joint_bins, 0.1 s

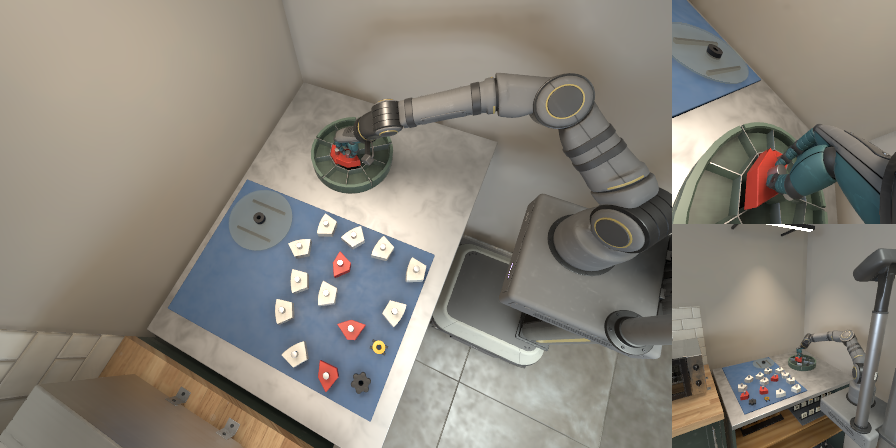R joints 34 61 56 71 -73 41 38, 670 -15 93, 0 -1 -100, 100 -6 0, 3, tips 13 28 105, 13 51 106, 6 37 56. Torso joints 581. Base. Camera 408 418 855, 24 -28 -93, -90 -43 -10

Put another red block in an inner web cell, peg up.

128 128 127 128 128 127 129 0 128 128 128 128 128 128 128 128 128 128 128 128 128
